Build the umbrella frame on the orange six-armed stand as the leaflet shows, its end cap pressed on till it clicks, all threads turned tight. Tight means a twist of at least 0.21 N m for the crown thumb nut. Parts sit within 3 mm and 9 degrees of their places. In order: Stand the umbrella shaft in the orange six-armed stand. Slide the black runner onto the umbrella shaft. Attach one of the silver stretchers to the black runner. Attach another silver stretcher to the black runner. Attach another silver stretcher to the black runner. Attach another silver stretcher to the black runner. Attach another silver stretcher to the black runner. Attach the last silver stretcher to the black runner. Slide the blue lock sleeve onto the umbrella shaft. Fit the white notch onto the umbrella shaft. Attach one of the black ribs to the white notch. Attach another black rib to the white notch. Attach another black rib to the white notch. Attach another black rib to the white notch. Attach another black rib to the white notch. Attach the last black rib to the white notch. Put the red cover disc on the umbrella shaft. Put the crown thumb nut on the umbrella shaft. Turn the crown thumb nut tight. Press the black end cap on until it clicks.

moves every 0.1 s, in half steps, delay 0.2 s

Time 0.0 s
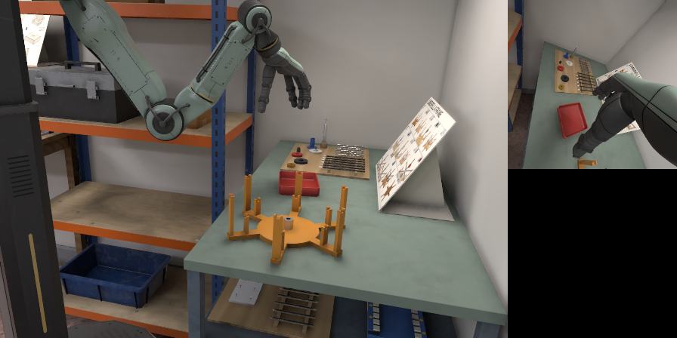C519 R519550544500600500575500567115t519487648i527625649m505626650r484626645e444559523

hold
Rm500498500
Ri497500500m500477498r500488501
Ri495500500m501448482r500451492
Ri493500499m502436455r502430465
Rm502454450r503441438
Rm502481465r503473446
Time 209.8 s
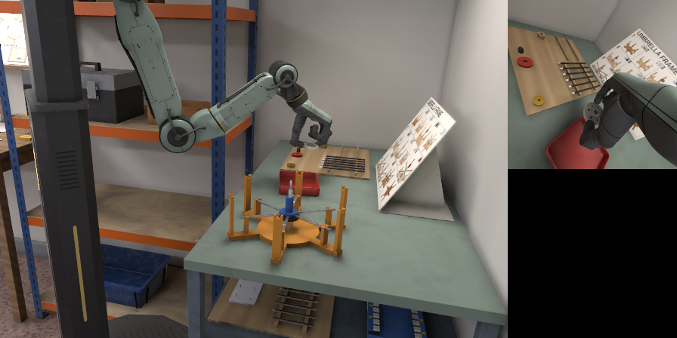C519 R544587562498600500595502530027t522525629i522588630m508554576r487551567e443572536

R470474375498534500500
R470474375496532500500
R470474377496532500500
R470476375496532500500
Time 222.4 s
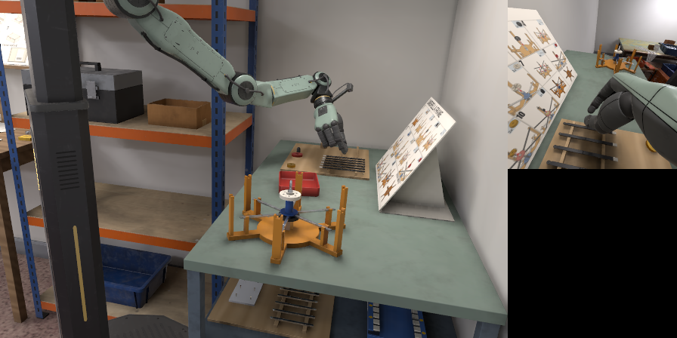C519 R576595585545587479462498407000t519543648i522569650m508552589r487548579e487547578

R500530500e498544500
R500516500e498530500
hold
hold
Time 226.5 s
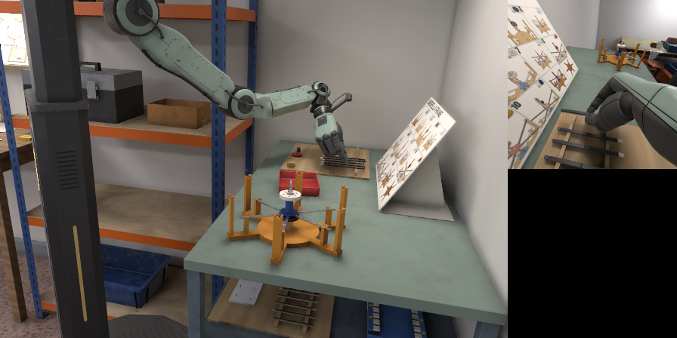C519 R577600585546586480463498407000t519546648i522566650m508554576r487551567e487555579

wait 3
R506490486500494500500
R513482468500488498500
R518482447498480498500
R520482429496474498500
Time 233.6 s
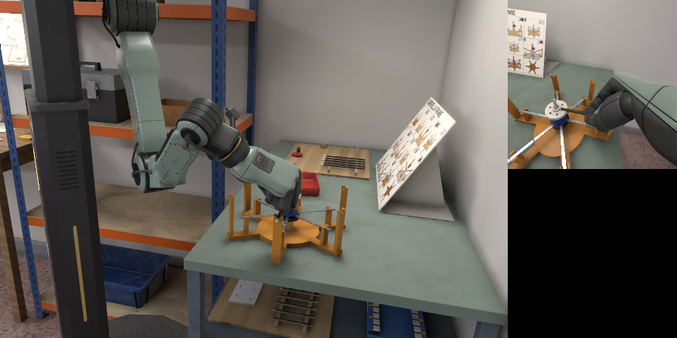C519 R517588456520588544592498462000t520546648i522567650m508554576r487551567e440588501

Rt500499500i500501500
hold
Rt501499500i500501500
Ri500501500
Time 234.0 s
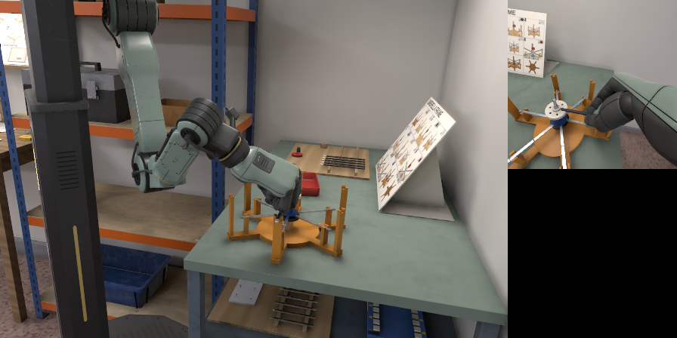C519 R517588456520588544592498462000t519544649i522568650m508554576r487551567e440588501

Rt500498500i499503500
Ri500502500
Rt500498500m500500502r500499502
Ri500501500m500497505r500498506
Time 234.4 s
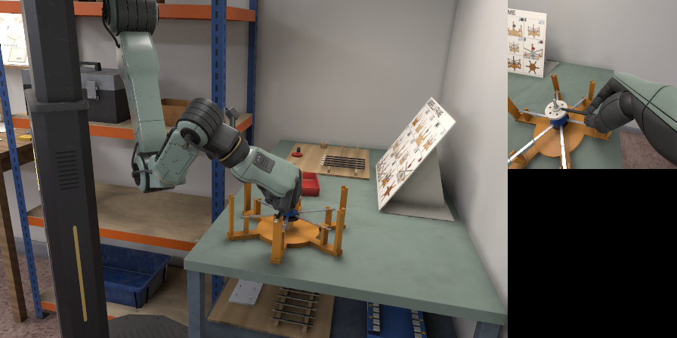C519 R517588456520588544592498462000t520543649i522570650m508554576r487551567e440588501

Rt500499500m500499509r500499508
Rt500499500i499501500m500500505r500499507
Rm500500503r500499506
Rm500500503r500499504
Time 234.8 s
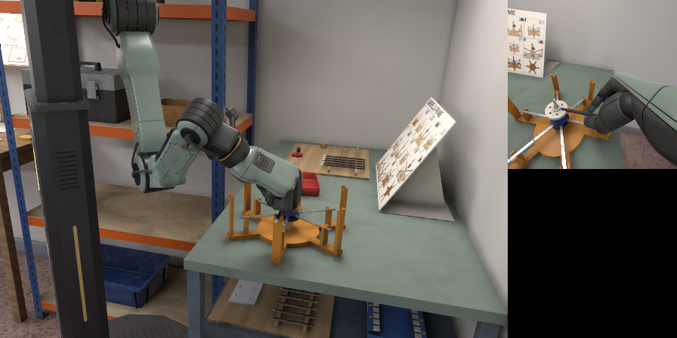C519 R517588456520588544592498462001t520541649i522571650m508552583r487550574e440588501

Rr500499503
R500486500t500501500i500499500m500501505
R500462500t500506498i501494498m500500502r500500499
R504446508498498500500t500501500i500499500m500500502r500500501
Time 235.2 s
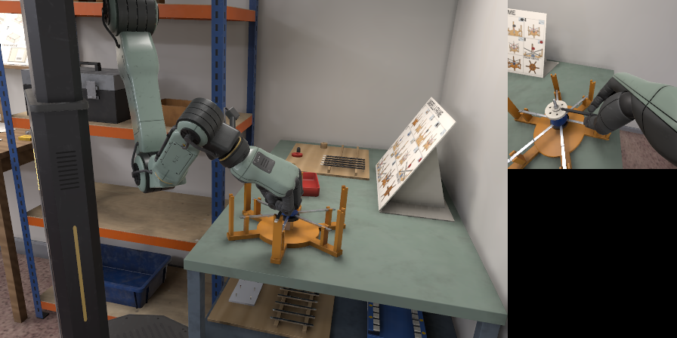C519 R517587456520588544592498462002t520541649i521572650m508552587r487548579e440587500

R509440520494492498500t500503499i500497499r500501500
R523446543490484498500t501510497i502491497m500500498r500501498
R538456571484476496500t502519493i503482493m500500496r500500496
R547472596478470495500t502517494i503484494r500500496
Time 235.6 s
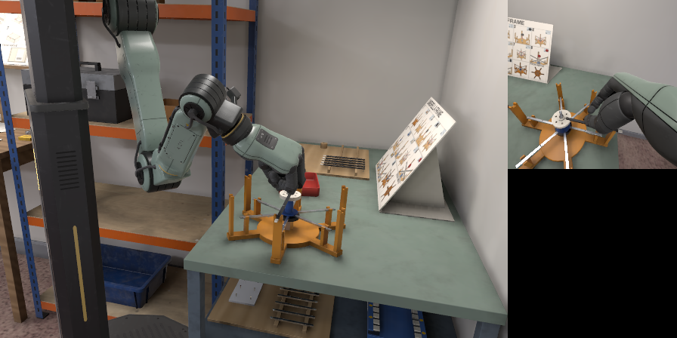C519 R520575461519589541594495467000t520546647i522566648m508552589r487549579e444585496

R553486614476464493500t501511496i502490496m500500496r500500497
R554496622476462493500t500492502i499508502m500500504r500500504
R554506622476462493500i498508502
R552512622476462491500i499506502
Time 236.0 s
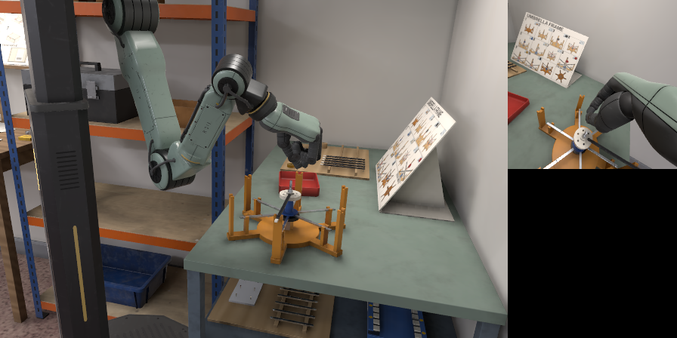C519 R531571484513595527599488494000t520549646i523564648m508552585r487549576e452586504

R550516622476462489500
R548520624476462489500t500499501
R546522623478462489500
R546524621478462489500t500501500
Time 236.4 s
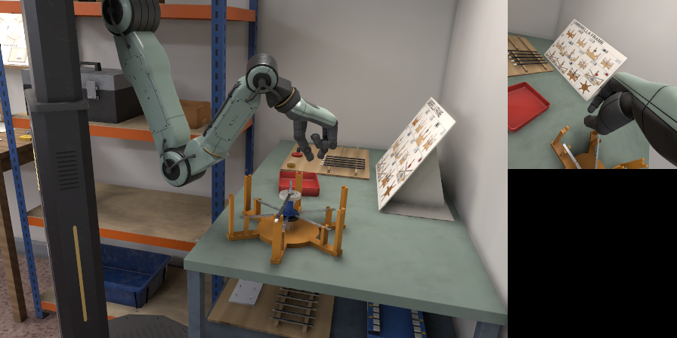C519 R542574507513598514596484522000t520542648i522570650m508552589r487549580e455587513

R546528621478464487500i500499500
R546530621480464485500
R544530621481462483500
R542530619483462483500
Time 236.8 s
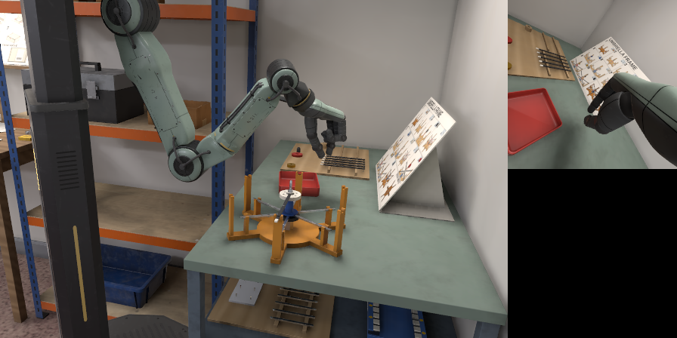C519 R554581537519598500582484554000t520543648i522570650m508552589r487549580e459587526

R542532619483464483500
R542534617485464482500
R542536617485462480500
R539538611487464480500
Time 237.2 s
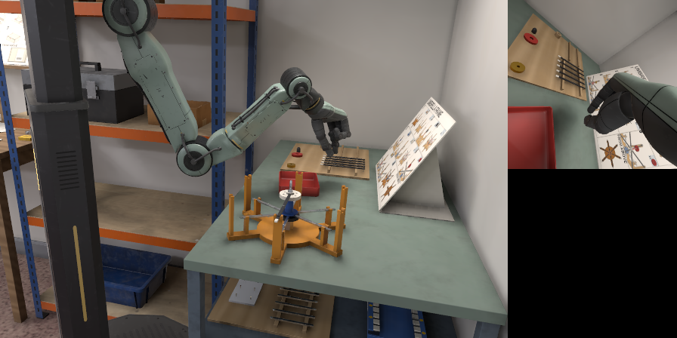C519 R563586560530595493565486575000t520543648i522569650m508552589r487549580e461587533

R535538601491468480500
R529536585493472482500
R524536567494476486500
R519536547498482490500
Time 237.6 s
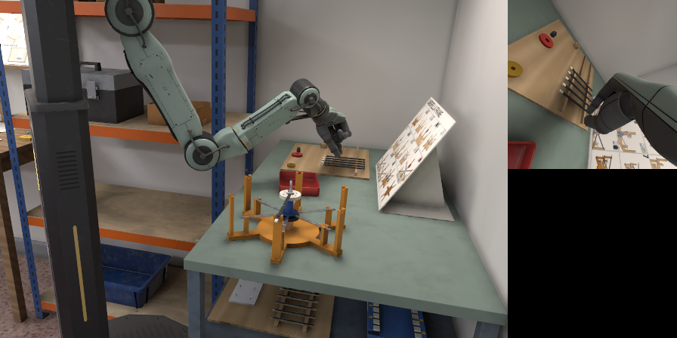C519 R573595585546589493539487591000t520543648i522569650m508552589r487549580e464585543

R511534526500490494500
R506526510500496496500
hold
hold
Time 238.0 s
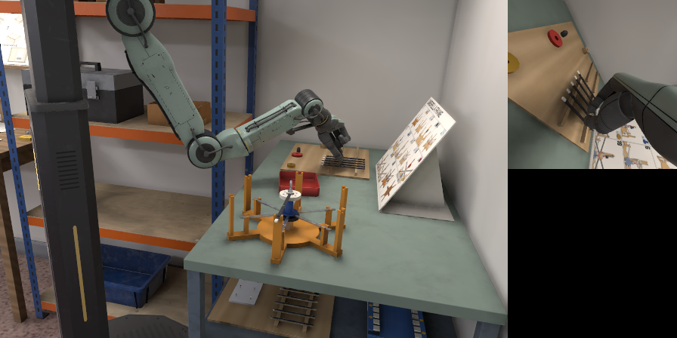C519 R576601593550586495530488595000t520543648i522569650m508552589r487549580e465584544

hold
hold
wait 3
R500516500
R498530502500498500500
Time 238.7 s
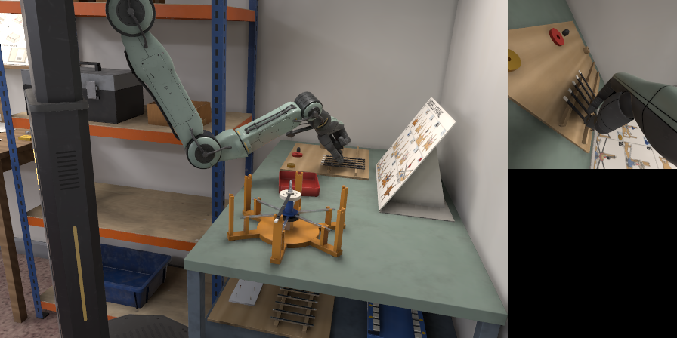C519 R576602593551586496529487595000t520543648i522569650m508552589r487549580e464585544

R498532502
R500524500
R500514498
hold
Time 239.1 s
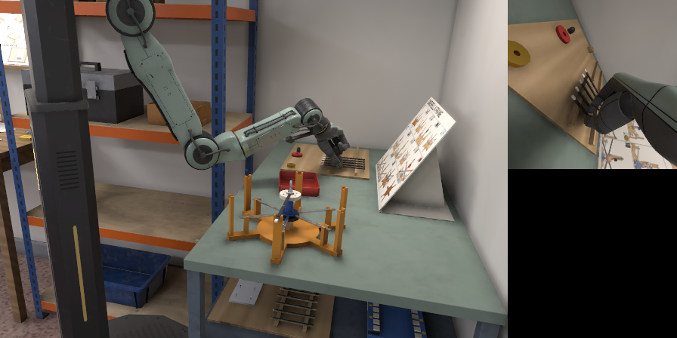C519 R576608593551586496529487595000t520543648i522569650m508552589r487549580e463585544

R500500500
hold
Ri500499500
Rt500504500i500496500
Ri500496500
Ri500495500
